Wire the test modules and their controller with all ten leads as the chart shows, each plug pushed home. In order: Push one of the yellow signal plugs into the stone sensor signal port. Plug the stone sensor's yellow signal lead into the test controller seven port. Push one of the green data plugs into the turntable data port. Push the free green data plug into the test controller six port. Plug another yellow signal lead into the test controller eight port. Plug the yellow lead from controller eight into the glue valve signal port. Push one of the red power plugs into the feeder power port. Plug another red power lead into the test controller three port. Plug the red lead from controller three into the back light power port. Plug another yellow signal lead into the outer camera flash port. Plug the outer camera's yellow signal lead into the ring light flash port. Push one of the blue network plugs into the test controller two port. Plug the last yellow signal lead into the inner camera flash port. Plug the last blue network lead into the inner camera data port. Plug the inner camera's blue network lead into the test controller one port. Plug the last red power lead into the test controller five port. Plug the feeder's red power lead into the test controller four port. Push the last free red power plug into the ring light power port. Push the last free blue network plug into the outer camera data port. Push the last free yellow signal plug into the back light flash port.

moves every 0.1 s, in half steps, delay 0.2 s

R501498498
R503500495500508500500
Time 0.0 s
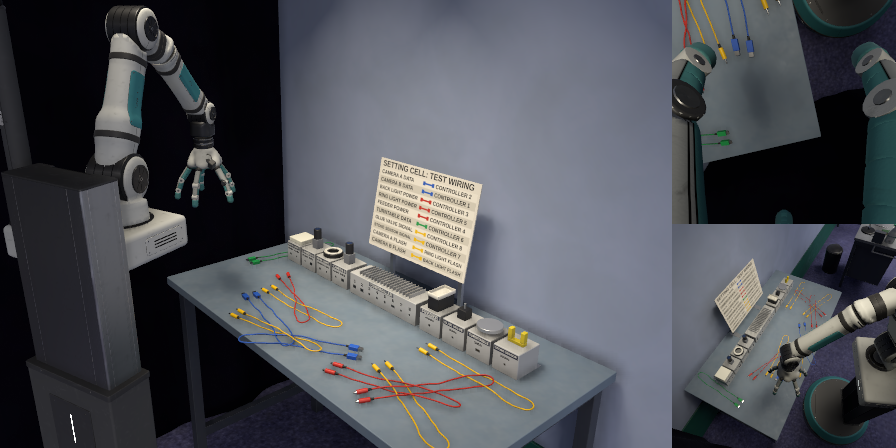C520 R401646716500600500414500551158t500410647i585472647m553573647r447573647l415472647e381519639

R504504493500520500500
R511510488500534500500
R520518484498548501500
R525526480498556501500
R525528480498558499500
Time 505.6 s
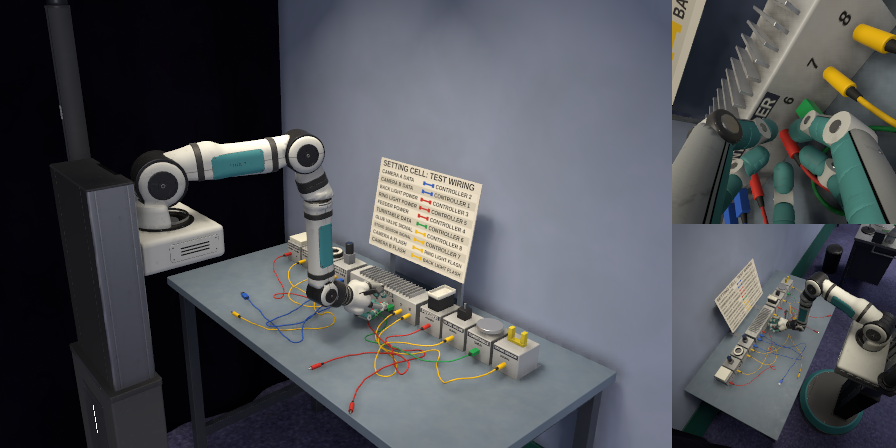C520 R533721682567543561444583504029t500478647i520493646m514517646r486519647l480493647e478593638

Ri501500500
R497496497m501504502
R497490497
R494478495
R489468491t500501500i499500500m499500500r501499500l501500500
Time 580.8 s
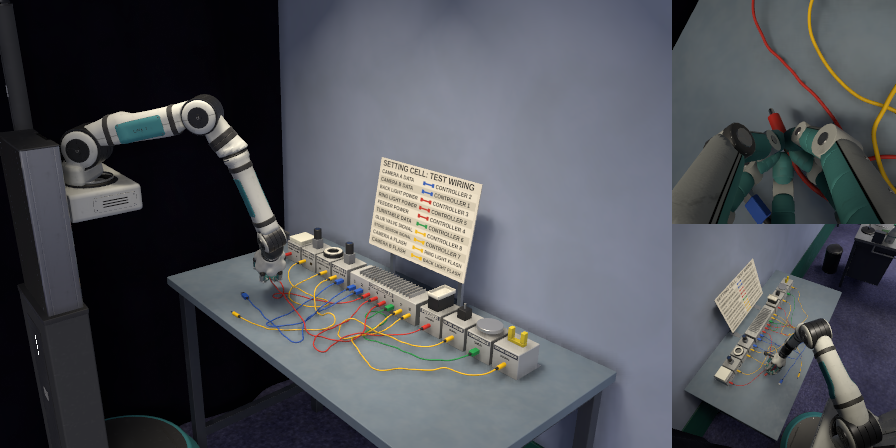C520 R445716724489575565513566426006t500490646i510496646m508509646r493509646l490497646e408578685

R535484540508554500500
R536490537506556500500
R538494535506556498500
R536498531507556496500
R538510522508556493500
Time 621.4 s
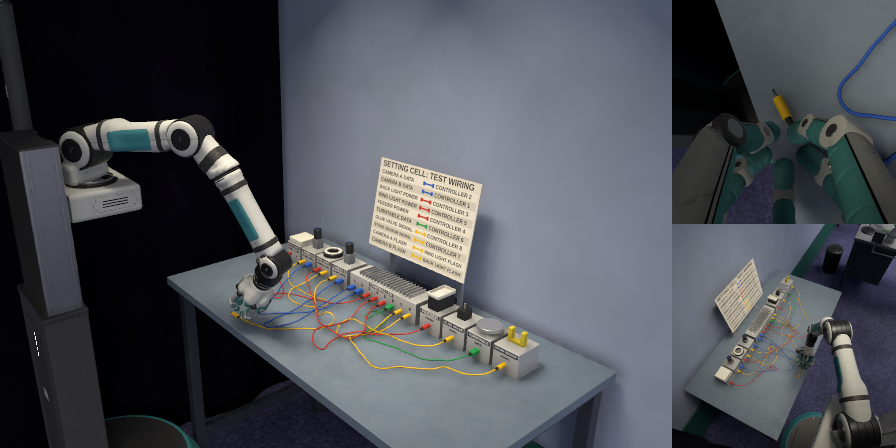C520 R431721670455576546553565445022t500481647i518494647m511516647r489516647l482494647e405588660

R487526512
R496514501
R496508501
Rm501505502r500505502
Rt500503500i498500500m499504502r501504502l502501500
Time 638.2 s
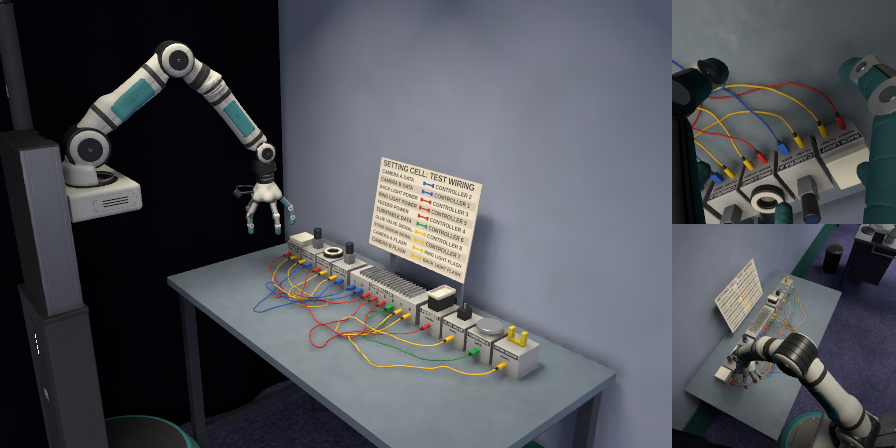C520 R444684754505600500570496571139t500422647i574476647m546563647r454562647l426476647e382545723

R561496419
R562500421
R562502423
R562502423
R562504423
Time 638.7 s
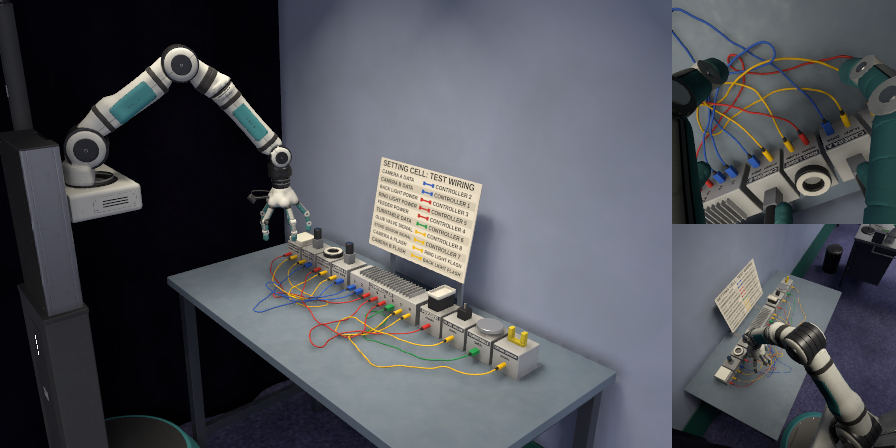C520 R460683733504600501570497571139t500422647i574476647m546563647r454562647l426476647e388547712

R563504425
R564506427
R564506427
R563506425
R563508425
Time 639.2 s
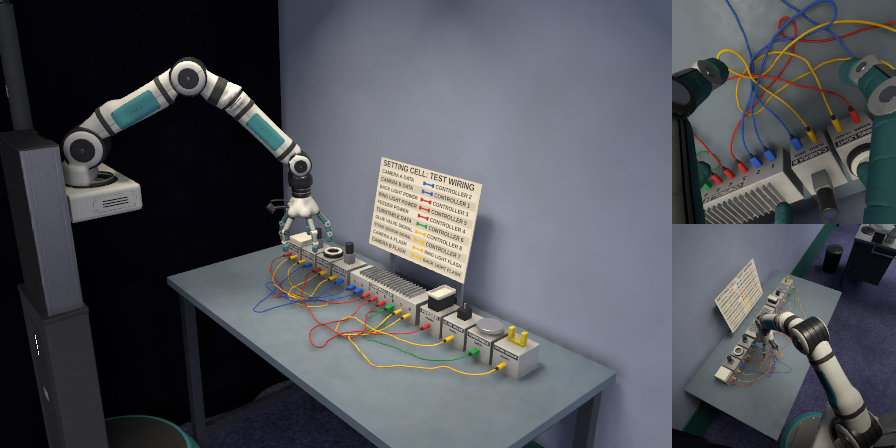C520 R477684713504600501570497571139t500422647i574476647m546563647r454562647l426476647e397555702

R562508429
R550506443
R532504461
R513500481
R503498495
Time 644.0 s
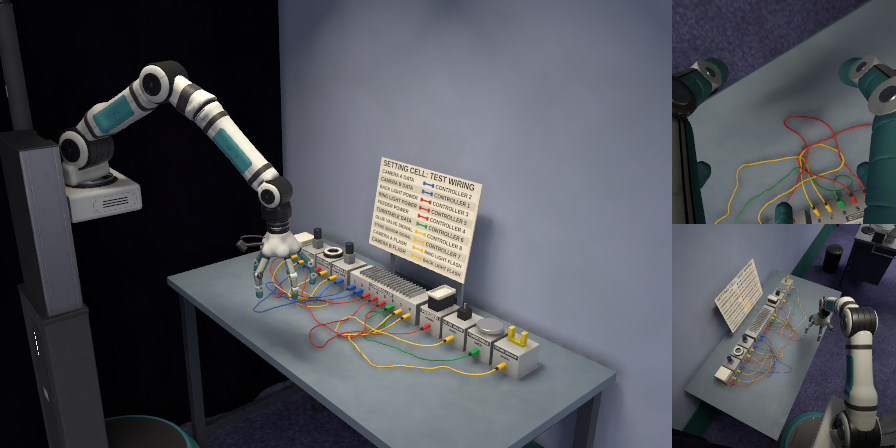C520 R466680628504600500571497571139t500422647i574476647m545563647r454562647l426476647e390553660

B499484500
B499479500
B499474501
B499470501
B498467500
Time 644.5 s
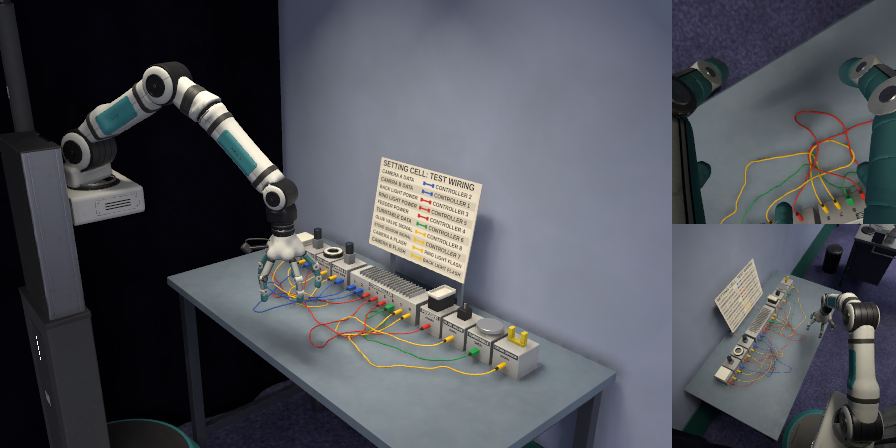C520 R470680622504600500571497571139t500422647i574476647m545563647r454562647l426476647e394553655

B498463500
B498459500
B498455500
B498452500
B498449501
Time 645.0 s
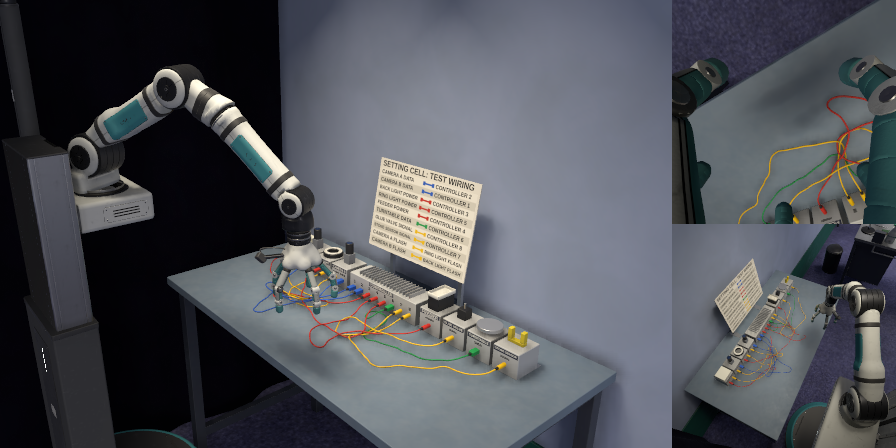C520 R482680606504600500570497571139t500422647i574476647m545563647r454562647l426476647e405553640

B497446501
B497443501
B497441500
B497440500
B497438500
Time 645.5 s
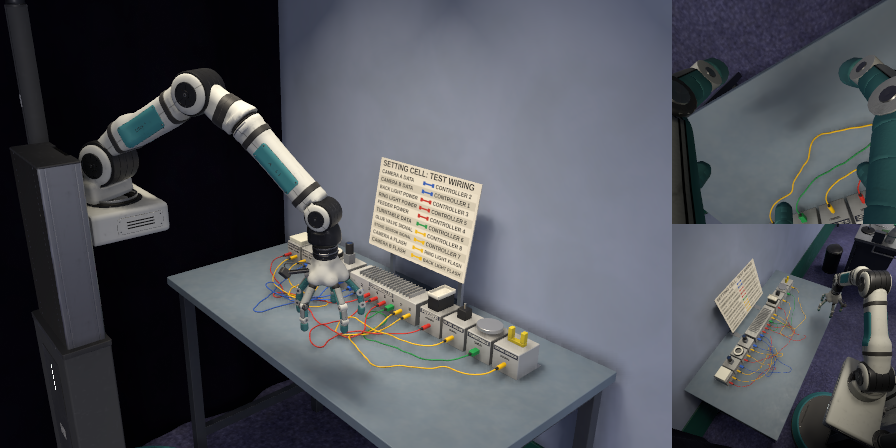C520 R498680583504600500570497571139t500422647i574476647m545563647r454562647l426476647e421553617

B497437501
B497436501
B497436501
B497435500
B497436500
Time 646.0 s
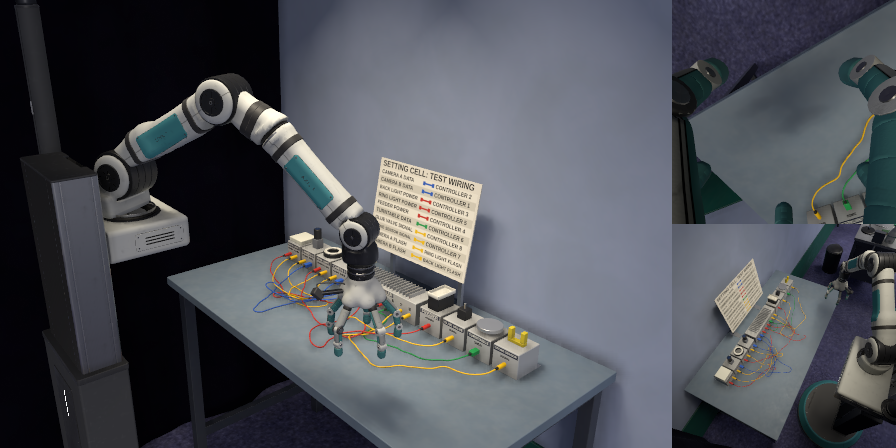C520 R518680556504600501570497571139t500422647i574476647m545563647r454562647l426476647e441553591

B497436501
B497437501
B497438500
B498440500
B498442501
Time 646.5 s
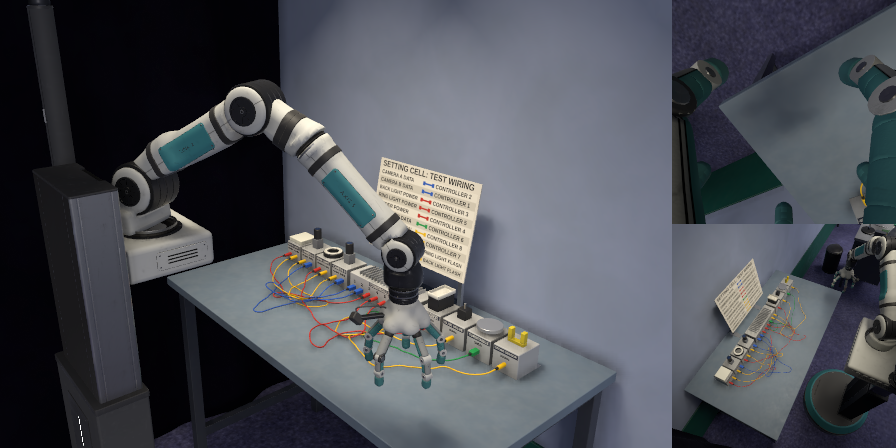C520 R538680529504600501570497571139t500422647i574476647m545563647r454562647l426476647e461553563

B497445501
B497447500
B498450500
B498453500
B498457501
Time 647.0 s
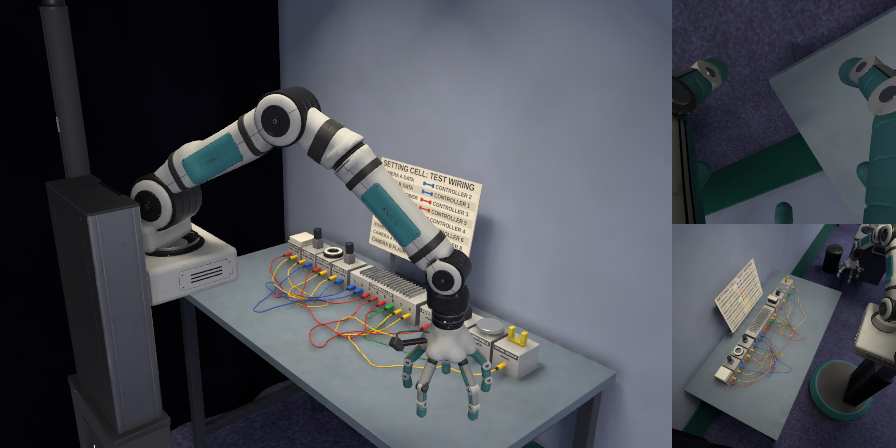C520 R556680505504600501570497571139t500422647i574476647m545563647r454562647l426476647e479553538

B498460501
B498464500
B498468500
B499472500
B499476500
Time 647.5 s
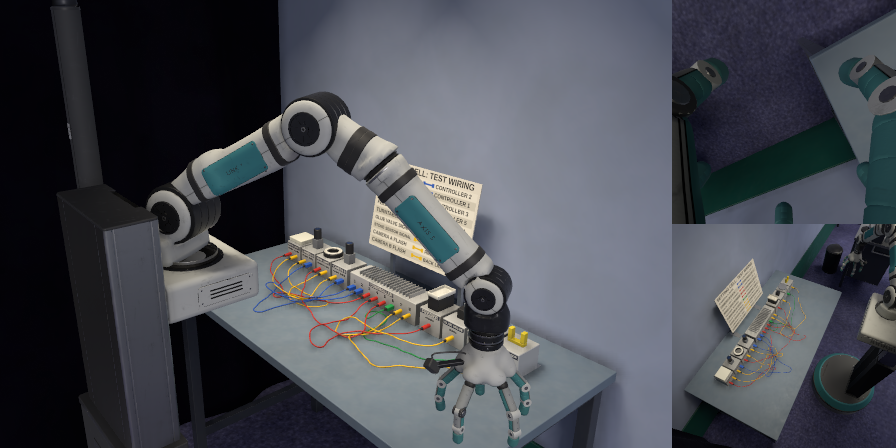C520 R569680487504600501570497572139t500422647i574476647m545563647r454562647l426476647e492553520

B499481500
B499486500
B500491500
B500495500
hold
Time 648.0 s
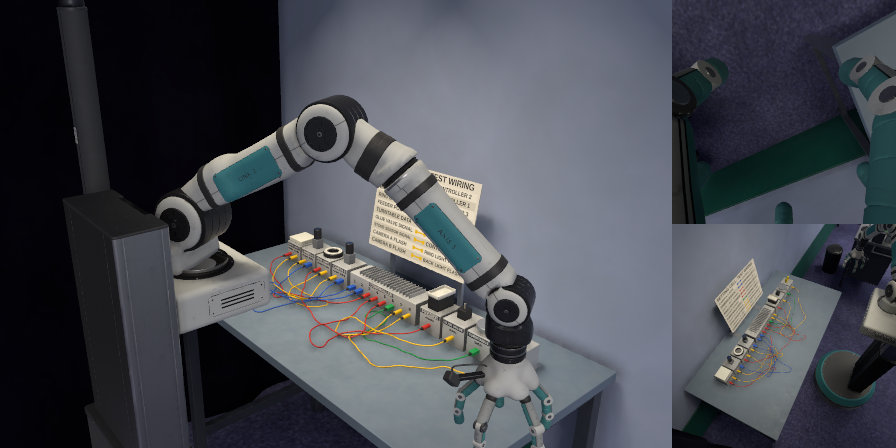C520 R575680479504600501570497572139t500422647i574476647m545563647r454562647l426476647e499553511

hold
R497496503500498500500
R494490516500490500500
R493482533500480500500
R494486564500472500500
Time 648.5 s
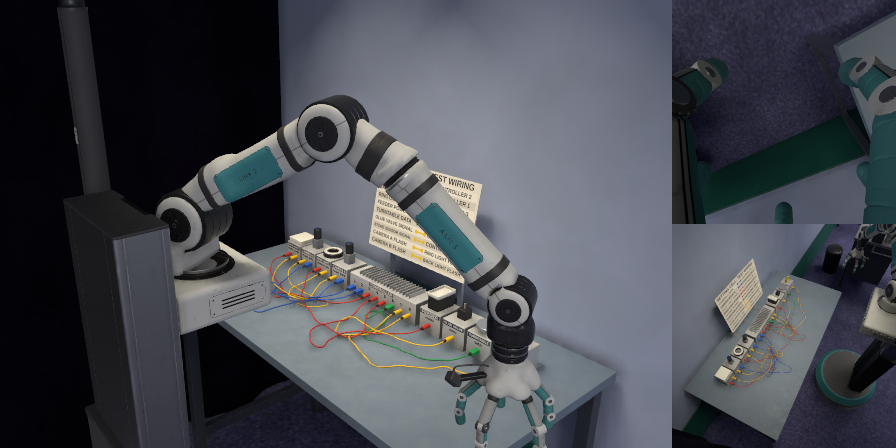C520 R575680479504600501569497573139t500422647i574476647m545563647r454562647l426476647e500553510

R498498592500468500500
R502508604500468500500
R502512604500470500500
R503512601500472500500
R505514601502472499500
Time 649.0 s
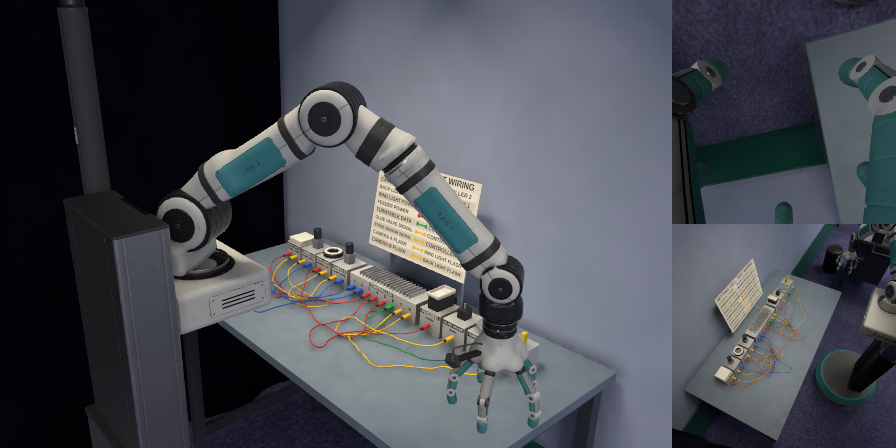C520 R575679500504600501547497588139t500422647i574476647m545563647r454562647l426476647e500549518

R505516601502472499500
R505518601502474499500
R505518601500474500500
R505518601500474500500
R505518601502472499500
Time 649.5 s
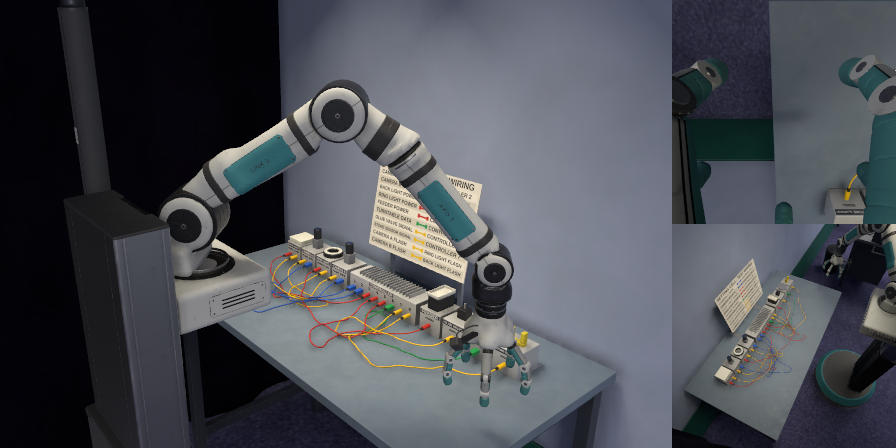C520 R578684527503600503524497597139t500422647i574476647m545563647r454562647l426476647e503549531

R507518600502472499500
R507520600500472500500
R507520600500472500500
R507522600502470499500
R507520594502470499500
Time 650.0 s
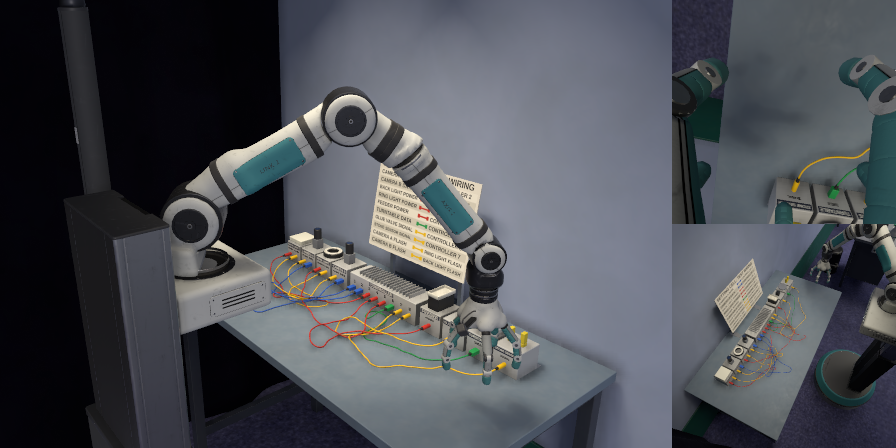C520 R580690554502600503498497600139t500422647i574476647m545563647r454562647l426476647e506554544

R505516574502474499500
R502508549501478498500
R501502523
R497500505500496500500
hold
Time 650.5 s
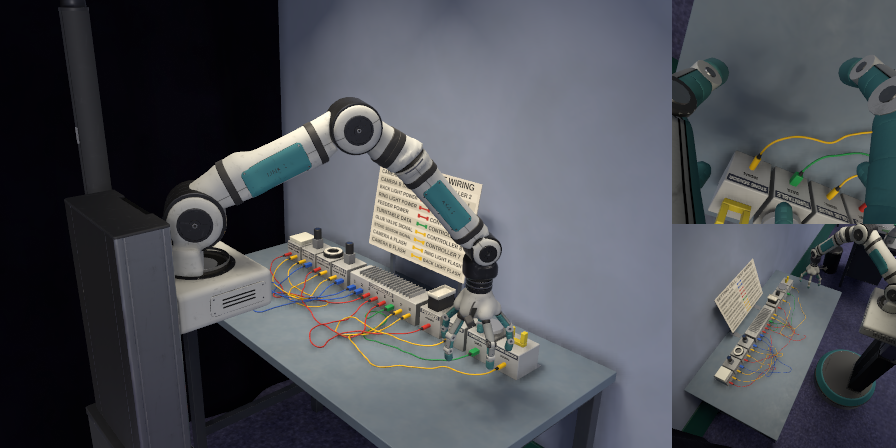C520 R582694574502600504475497597139t500422647i574476647m545563647r454562647l426476647e509561555

hold
hold
hold
R499498498
hold
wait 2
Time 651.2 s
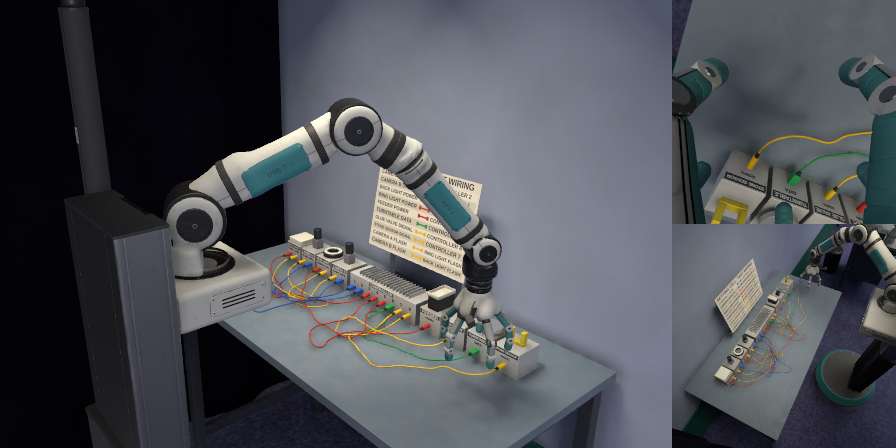C520 R582694574501600504474497597139t500422647i574476647m545563647r454562647l426476647e509561556

hold
hold
hold
hold
hold
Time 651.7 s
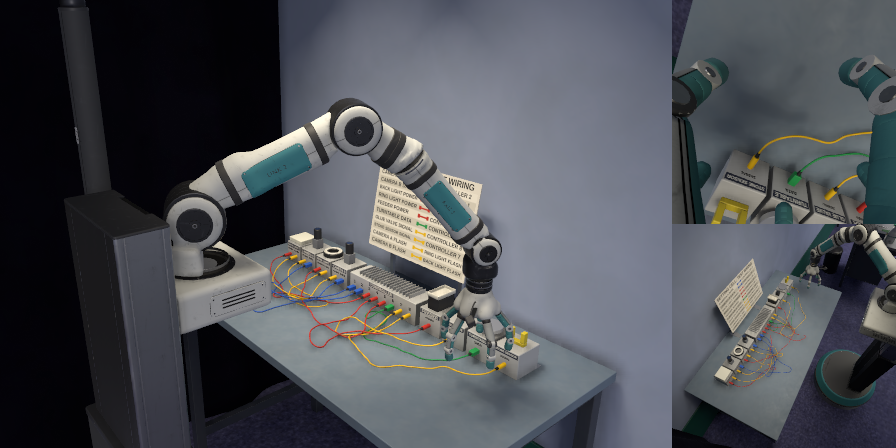C520 R582694574501600504474497597139t500422647i574476647m545563647r454562647l426476647e509561556

hold
hold
hold
hold
hold
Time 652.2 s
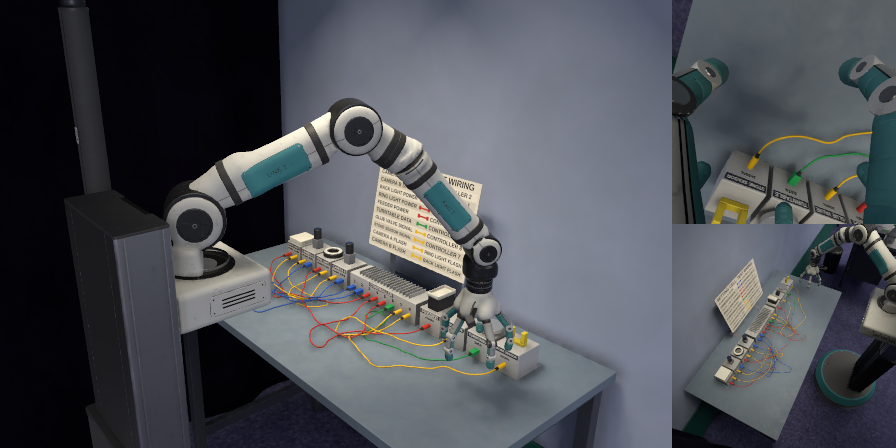C520 R582694574501600504474497597139t500422647i574476647m545563647r454562647l426476647e509561556

done
